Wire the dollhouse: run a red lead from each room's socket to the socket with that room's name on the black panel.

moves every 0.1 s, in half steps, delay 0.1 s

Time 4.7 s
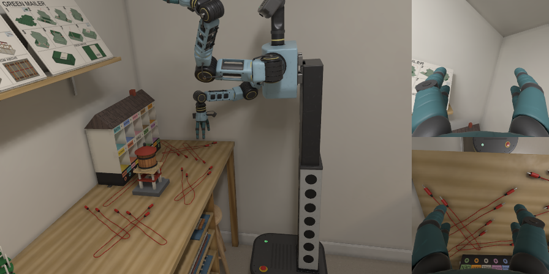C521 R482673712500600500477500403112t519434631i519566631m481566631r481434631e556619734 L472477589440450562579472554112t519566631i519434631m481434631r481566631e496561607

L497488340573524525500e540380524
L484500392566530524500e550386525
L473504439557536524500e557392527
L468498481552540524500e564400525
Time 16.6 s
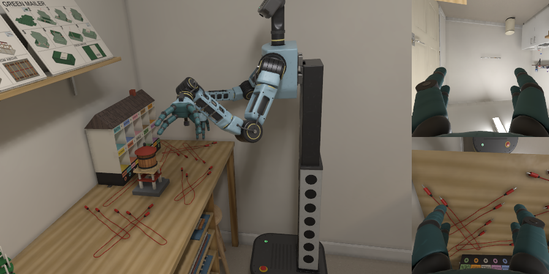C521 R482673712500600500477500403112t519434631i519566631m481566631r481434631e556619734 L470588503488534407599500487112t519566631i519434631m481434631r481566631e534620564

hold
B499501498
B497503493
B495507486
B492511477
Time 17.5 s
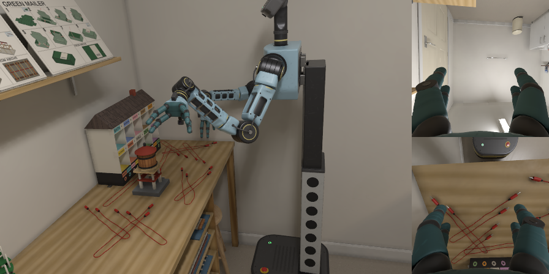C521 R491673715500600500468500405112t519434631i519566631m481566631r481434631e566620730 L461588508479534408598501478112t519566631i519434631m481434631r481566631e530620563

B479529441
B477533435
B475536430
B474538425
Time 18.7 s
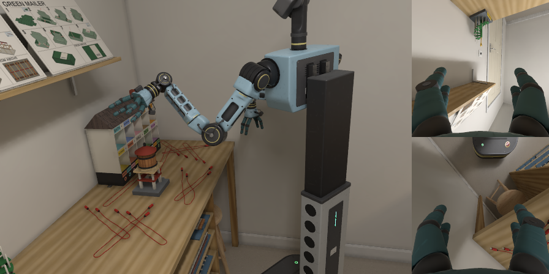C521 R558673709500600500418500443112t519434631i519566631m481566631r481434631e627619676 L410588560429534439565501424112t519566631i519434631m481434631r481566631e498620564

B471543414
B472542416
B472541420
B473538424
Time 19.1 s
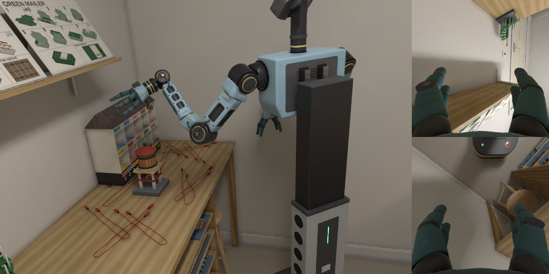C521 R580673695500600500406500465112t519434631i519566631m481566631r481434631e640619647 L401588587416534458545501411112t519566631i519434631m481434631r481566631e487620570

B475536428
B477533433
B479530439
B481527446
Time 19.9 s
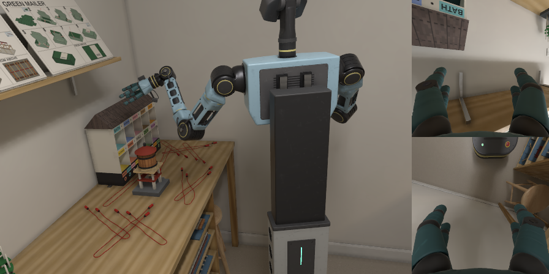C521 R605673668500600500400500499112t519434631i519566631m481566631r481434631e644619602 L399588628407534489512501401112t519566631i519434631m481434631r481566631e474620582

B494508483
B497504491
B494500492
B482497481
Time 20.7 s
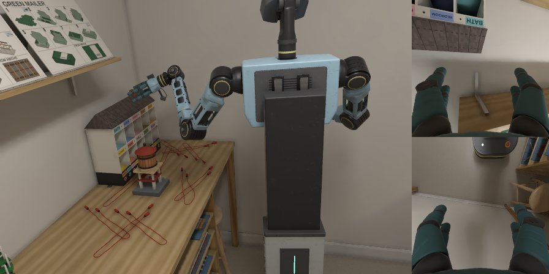C521 R619674649500600499401500513112t519434631i519566631m481566631r481434631e650620576 L410588638406534502498500400112t519566631i519434631m481434631r481566631e478620580

B459495457
B475496474
hold
hold
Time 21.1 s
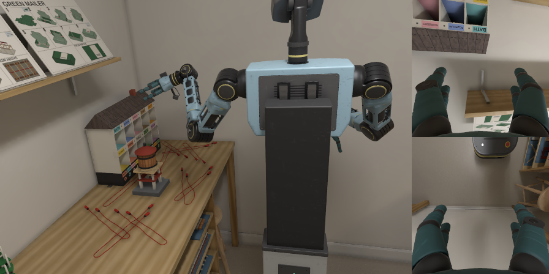C521 R634672621500600501403500525112t519434631i519566631m481566631r481434631e654619549 L425587635407534514485502401112t519566631i519434631m481434631r481566631e485620574

hold
hold
hold
hold
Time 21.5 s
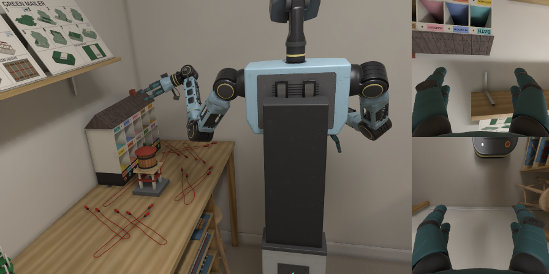C521 R633674625500600499403500525112t519434631i519566631m481566631r481434631e654619549 L424589640407534514485500401112t519566631i519434631m481434631r481566631e485620574

hold
hold
hold
hold
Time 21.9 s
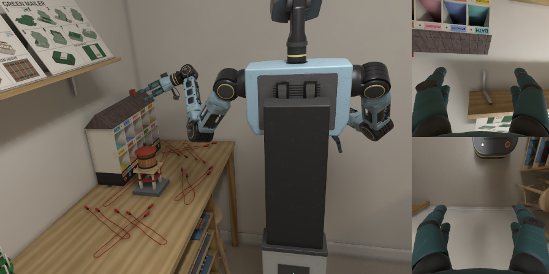C521 R633673623500600500403500525112t519434631i519566631m481566631r481434631e654619549 L424588638407534514485501401112t519566631i519434631m481434631r481566631e485620574

hold
hold
hold
R501502499 L503502497
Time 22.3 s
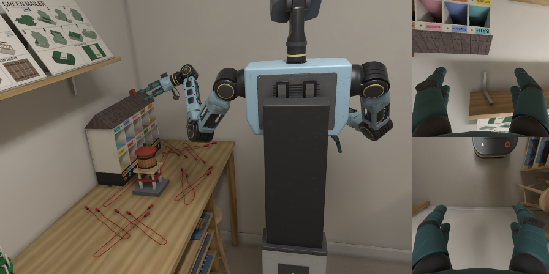C521 R633673623500600500403500525112t519434631i519566631m481566631r481434631e654619549 L424588638407534514485501401112t519566631i519434631m481434631r481566631e485620574

R501516499e499514504 L501514499e500514503
R501534499e499532501 L501532499e500532503
R500552497e499548501 L501550499e500550500
R500562497e496556502 L501562496e503558497
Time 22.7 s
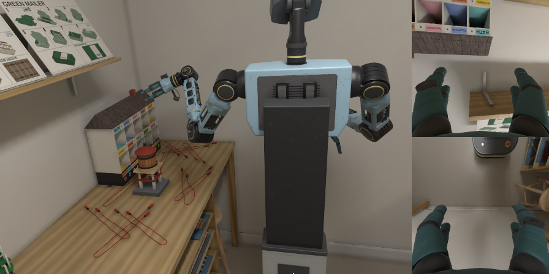C521 R633676623500600500403500525112t519434631i519566631m481566631r481434631e654621549 L424590638407534514485501401112t519566631i519434631m481434631r481566631e485622574

R501562499e497556503 L501562496e503558497
R503560497e499556501 L501558496e501558499
R503550497e500554503 L503550497e499554504
R501538496e501550501 L503536497e497546509
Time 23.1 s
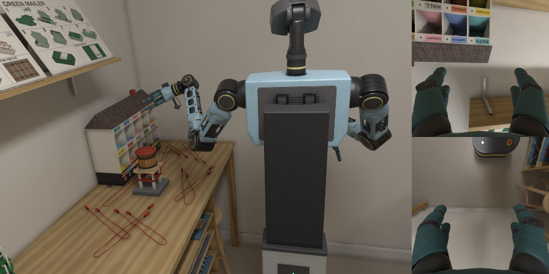C521 R633686623500600500403500525112t519434631i519566631m481566631r481434631e654631549 L424601638407534514485501401112t519566631i519434631m481434631r481566631e485632573

hold
hold
hold
hold
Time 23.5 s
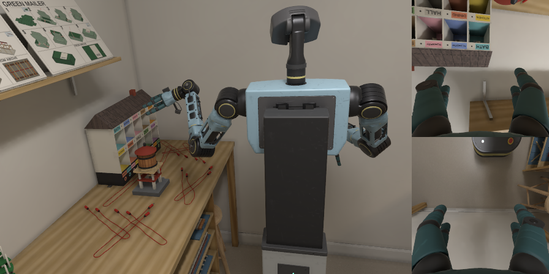C521 R633691623500600500403500525112t519434631i519566631m481566631r481434631e654637549 L424605639407534514485501401112t519566631i519434631m481434631r481566631e485637574

hold
R501500499
hold
B493502496
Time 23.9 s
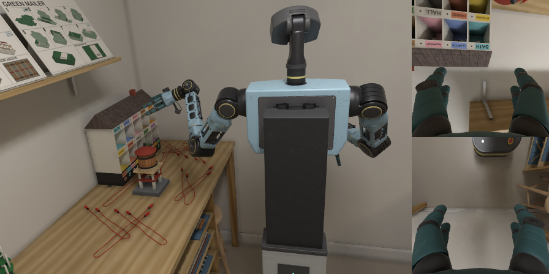C521 R633691623500600500403500525112t519434631i519566631m481566631r481434631e654637549 L424605638407534514485501401112t519566631i519434631m481434631r481566631e485637574

B479506487
B466510478
B461512475
B466510480
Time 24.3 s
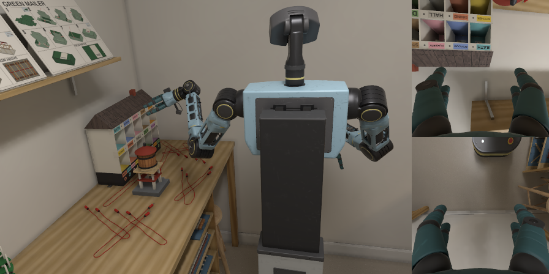C521 R633691613500600499404500529112t519434631i519566631m481566631r481434631e651637539 L425605637408534518481500402112t519566631i519434631m481434631r481566631e483637570

B480506489
hold
hold
hold
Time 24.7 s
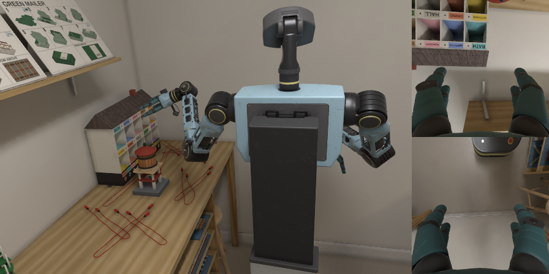C521 R631690603500600500405500532112t519434631i519566631m481566631r481434631e647637528 L423605632408535521478501402112t519566631i519434631m481434631r481566631e480637565

hold
hold
hold
hold
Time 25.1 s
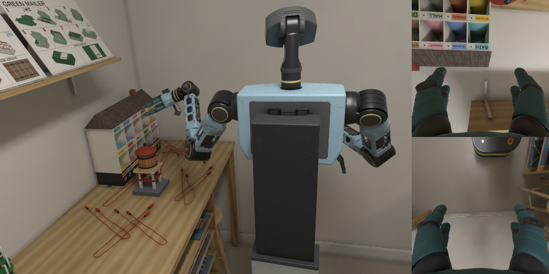C521 R632691604500600500405500532112t519434631i519566631m481566631r481434631e647637529 L424605634408534520478501402112t519566631i519434631m481434631r481566631e480637565

hold
hold
hold
hold
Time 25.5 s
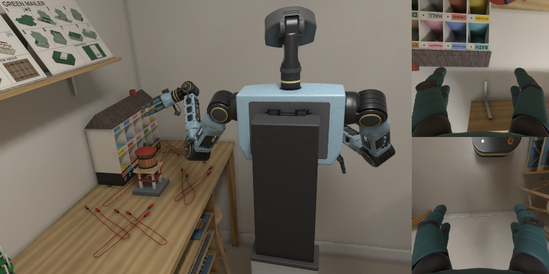C521 R632691604500600500405500532112t519434631i519566631m481566631r481434631e647637529 L425606634408534520478501402112t519566631i519434631m481434631r481566631e480637566

hold
R498500473 L511508497500492497500
R497502448 L526526502498484493500
R493508414 L548554507498474490500
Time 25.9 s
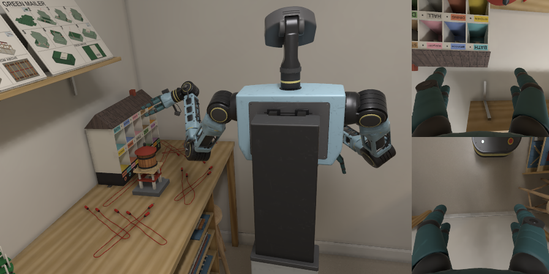C521 R632691602500600500405500532112t519434631i519566631m481566631r481434631e647637528 L425606634408535519480501402112t519566631i519434631m481434631r481566631e480637566

R493516388 L564580508498470487500e562510525
R491526373 L572598508498470487500e578514522
R489536369 L572608508500470489500e593516519
R488548373 L567612508500472489500e590512516
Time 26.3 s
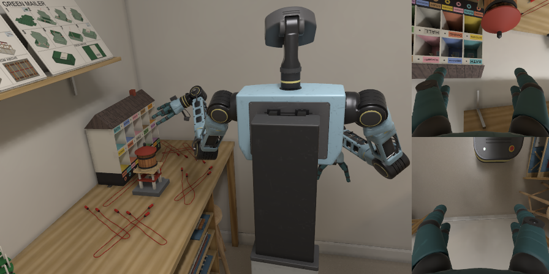C521 R630694585500600501405500532112t519434631i519566631m481566631r481434631e652641514 L435620635409541503497500400112t519566631i519434631m481434631r481566631e489639569

R488560379 L561616508500474489500e575506513
R488572384 L548610507501476487500
R490580391 L534598505501478490500
R490590400 L520576499503482491500
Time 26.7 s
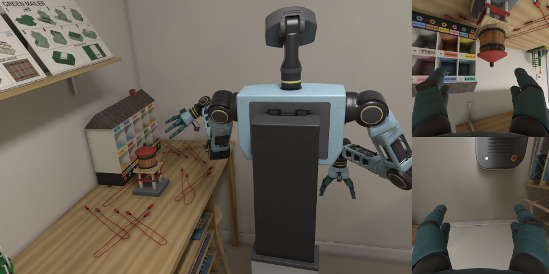C521 R629704565500600500405500532112t519434631i519566631m481566631r481434631e656642496 L444639637412547489512500401112t519566631i519434631m481434631r481566631e501640571

R490598411 L508556497501486493500
R492608421 L503532497
R494612434
R497608448
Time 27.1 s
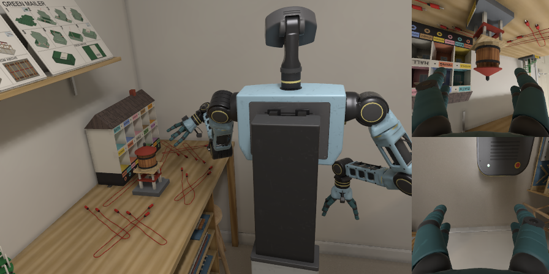C521 R627720551500600500405500532112t519434631i519566631m481566631r481434631e655641485 L446648636415550483520500402112t519566631i519434631m481434631r481566631e504639573

R497596462
R498574476
R498554484
R498530493
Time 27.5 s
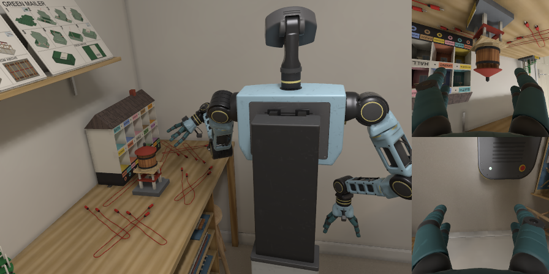C521 R627736545500600500405500532112t519434631i519566631m481566631r481434631e652643483 L446648637415550483520500402112t519566631i519434631m481434631r481566631e504639573

hold
R500504497
hold
hold
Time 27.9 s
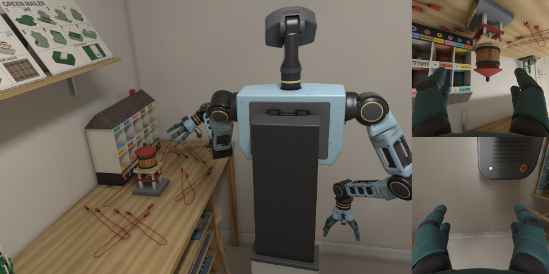C521 R627739544500600500405500532112t519434631i519566631m481566631r481434631e650644484 L446648637415550483520500402112t519566631i519434631m481434631r481566631e504639573

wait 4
L499498499
hold
hold
hold
L488504486
L475510474500500503500
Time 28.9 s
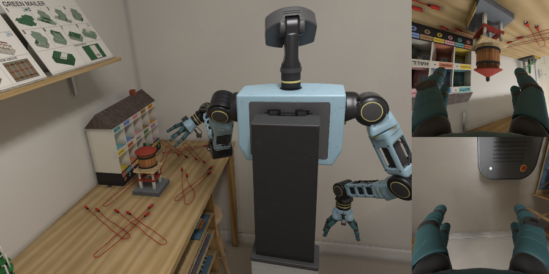C521 R627739544500600500405500532112t519434631i519566631m481566631r481434631e650644483 L446648637415550483520500402112t519566631i519434631m481434631r481566631e504639573

L456518459499500504500
L442524451499500507500
L432534450497500509500
L429542455498500511500
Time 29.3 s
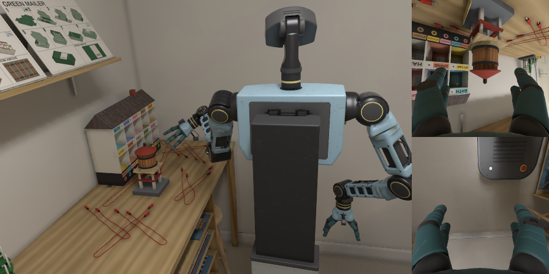C521 R627739544500600500405500532112t519434631i519566631m481566631r481434631e650644483 L440651632414548483520500402112t519566631i519434631m481434631r481566631e501642568

L430552467498498514500
L430558475498500514500
L430560481498500514500
L432558482498500514500
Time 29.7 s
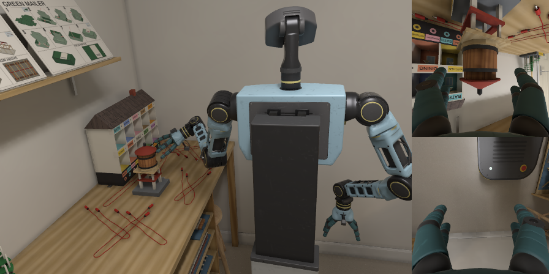C521 R627739544500600500405500532112t519434631i519566631m481566631r481434631e650644484 L428659626411542481521500402112t519566631i519434631m481434631r481566631e496645562

L437546485498500511500
L447534486
L460520490500502503500
L474510492
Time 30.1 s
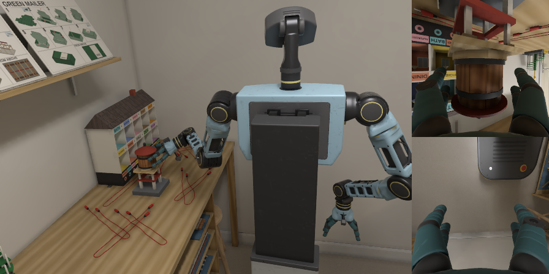C521 R627739544500600500405500532112t519434631i519566631m481566631r481434631e650644484 L417667623408535480521500402112t519566631i519434631m481434631r481566631e491644561

L486504495
hold
hold
Lt500495500i500505500m500505500r500495500
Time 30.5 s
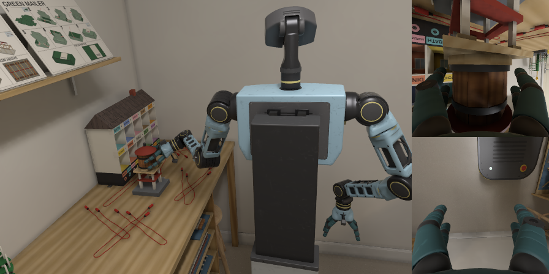C521 R627739544500600500405500532112t519434631i519566631m481566631r481434631e650644484 L414669622408535481520500402112t519566631i519434631m481434631r481566631e489644561

hold
Lt500495500i500505500m500505500r500495500
Lt500495500i500504500m500504500r500496500
Lt500495500i500505500m500505500r500495500
Lt500495500
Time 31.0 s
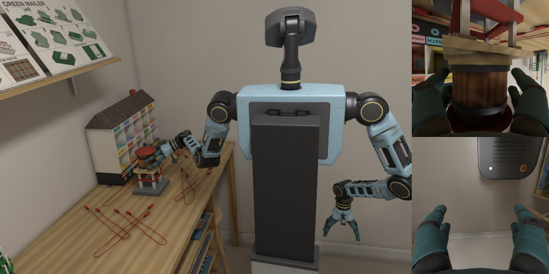C521 R627739544500600500405500532112t519434631i519566631m481566631r481434631e650644484 L414669622408535481520500402104t519560631i519440631m481440631r481561631e489644561

Lt500496500i500504500m500504500r500496500
Lt500496500i500504500m500504500r500496500
Lt500496500i500504500m500504500r500496500
Lt500496500i500499500m500504500r500496500
Lt500501500i500499500m500499500r500496500
Lr500496500
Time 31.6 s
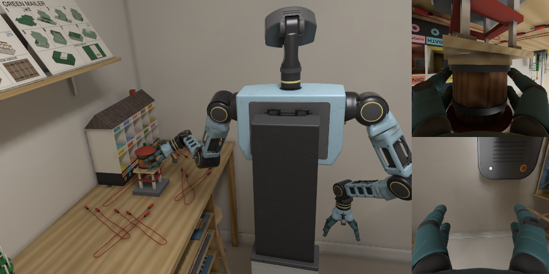C521 R627739544500600500405500532112t519434631i519566631m481566631r481434631e650644484 L414669622408535481520500402093t519553631i519444631m481446631r481552631e489644561

Lr500496500
Lt500499500i500501500m500501500r500499500
Lt500483501i500525502m500525501r500476500
Lt500467498i500549495m500550494r500453492
L501496499t500456493i500565484m500565483r500438480
L500488497
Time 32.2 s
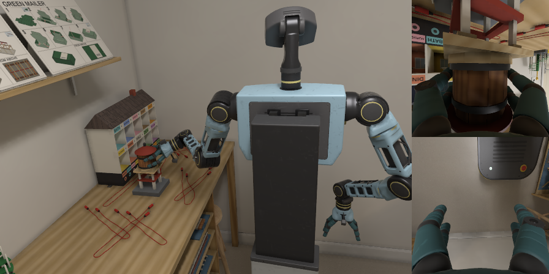C521 R627739544500600500405500532112t519434631i519566631m481566631r481434631e650644484 L414668622408535481520500402082t518548631i519450632m481448632r481549632e489644561

L501476496
L500462497499500501500
L503448497
R504500496 L504448496
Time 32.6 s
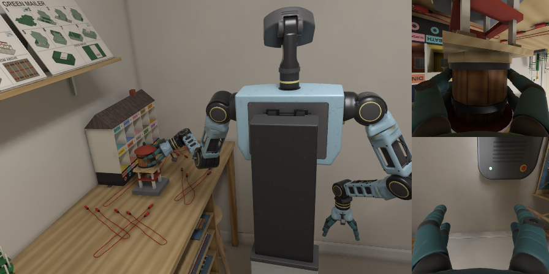C521 R626739545500600500405501532112t519434631i519566631m481566631r481434631e650644484 L413666623408535481520499402081t518547631i519450632m481449632r481548632e489644560

L505458494
L504472496
hold
L504484498
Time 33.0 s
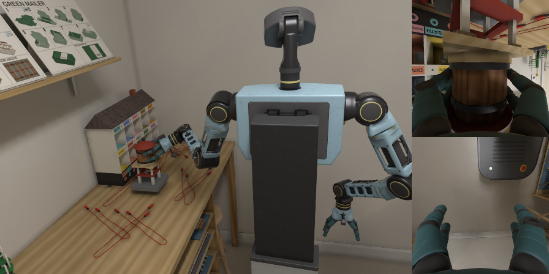C521 R626739544500600500405500532112t519434631i519566631m481566631r481434631e650644483 L413661622408535481520499402081t518547631i519450632m481448632r481548632e489644560

L506486497
hold
hold
L489490476
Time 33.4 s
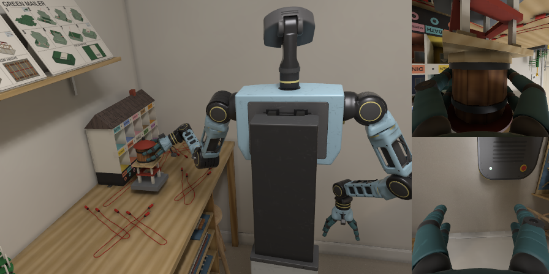C521 R626739545500600500405500532112t519434631i519566631m481566631r481434631e650644483 L413660623408535481520499402081t518547631i519450632m481448632r481548632e489644560

L472492454501500501500
L450492425
L434490404
L425490390
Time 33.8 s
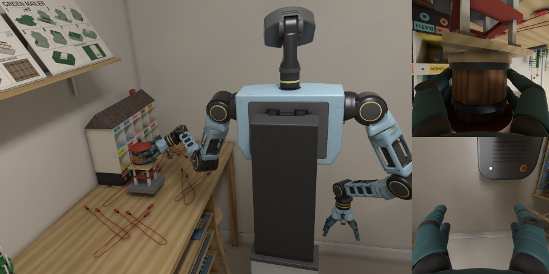C521 R626739545500600500405500532112t519434631i519566631m481566631r481434631e650644483 L408660616408535481520500402081t518547631i519450632m481448632r481548632e488645556

L422490385
L423490386
L423490386
L422490388
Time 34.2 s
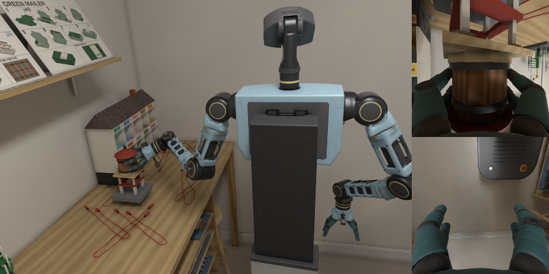C521 R626739544500600500405500532112t519434631i519566631m481566631r481434631e650644483 L394660597408535481520500402081t518547631i519450632m481448632r481548632e483647542

L423490386
L423490386
L423490386
L422490388
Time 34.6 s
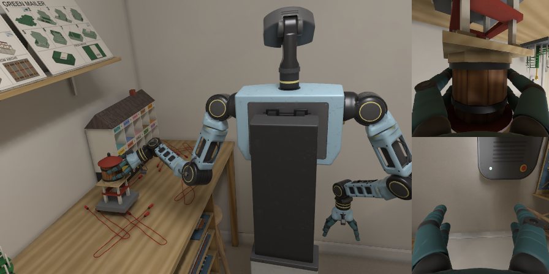C521 R626739544500600500405500532112t519434631i519566631m481566631r481434631e650644484 L380660579408535481520500402081t518547631i519450632m481448632r481548632e480646531

L422490388
L422490388
L423492386
L423492386
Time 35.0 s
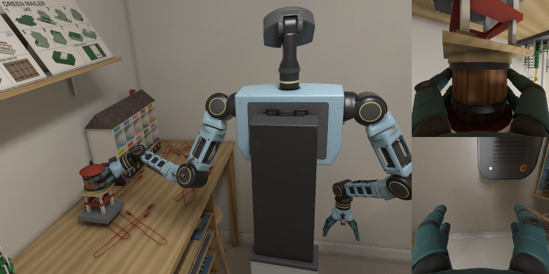C521 R626739544500600500405500532112t519434631i519566631m481566631r481434631e650644484 L366660561408535481520500402081t518547631i519450632m481448632r481548632e476644522

L423492386
L423490386
L426490389
L431490399
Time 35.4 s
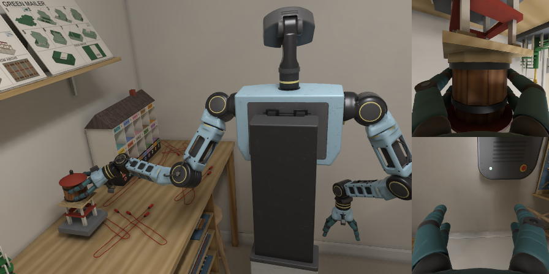C521 R626739544500600500405500532112t519434631i519566631m481566631r481434631e650644484 L353660542408535481520500402081t518547631i519450632m481448632r481548632e471639515

L441492411
L457492432
L472492451
L488490472
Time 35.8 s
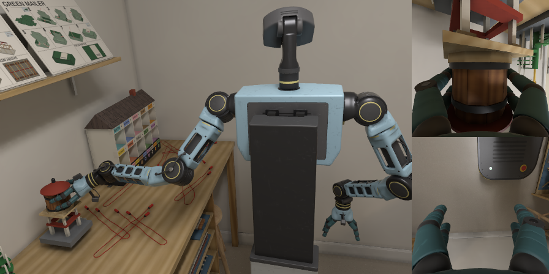C521 R626739544500600500405500532112t519434631i519566631m481566631r481434631e650644484 L342660528408534481520500402081t518547631i519450632m481448632r481548632e465633512

hold
hold
hold
hold
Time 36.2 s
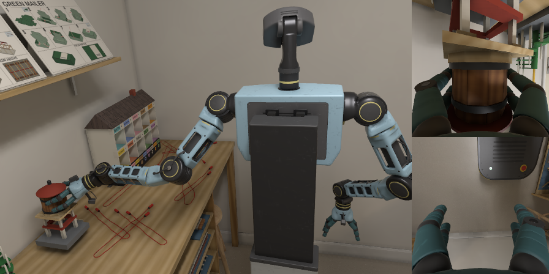C521 R626739544500600500405500532112t519434631i519566631m481566631r481434631e650644484 L340660526408535481520500402081t518547631i519450632m481448632r481548632e464632512

hold
L508490500
L511488502
hold
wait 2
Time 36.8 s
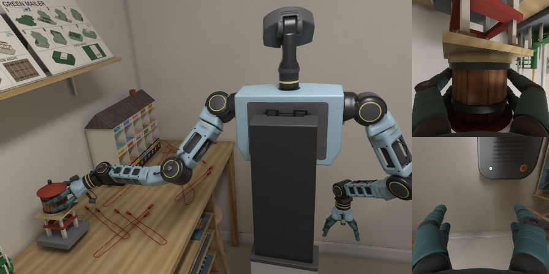C521 R626739544500600500405500532112t519434631i519566631m481566631r481434631e650644484 L341660526408535481520500402081t518547631i519450632m481448632r481548632e464632511

hold
L506512500
L504530501
L506538503499502501500
L506528503
